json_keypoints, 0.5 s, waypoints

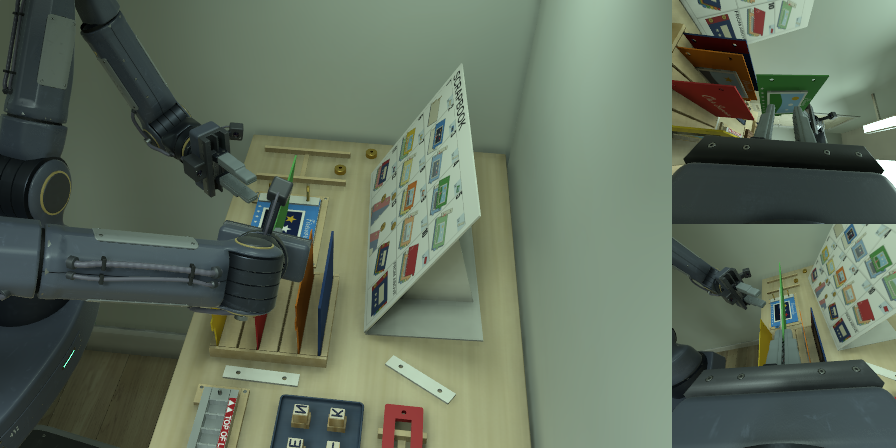R 480 173 256, -22 83 -51, 97 15 -16, 1. L 379 323 202, 87 -50 0, 0 1 100, 26. Base. Camera 784 -551 966, -21 72 -66, 95 30 2
{"right": {"points": [505.7, 73.2, 317.5, 469.4, 171.3, 257.7, 490.2, 174.6, 254.3]}, "left": {"points": [275.5, 383.6, 201.3, 379.4, 323.7, 224.5, 379.3, 323.3, 178.8]}, "base": [0.0, 0.0, 0.000]}

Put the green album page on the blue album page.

{"right": {"points": [512.5, 64.1, 290.4, 472.0, 170.2, 250.5, 489.3, 171.2, 240.6]}, "left": {"points": [275.6, 383.7, 201.3, 379.5, 323.7, 224.5, 379.5, 323.3, 178.8]}}
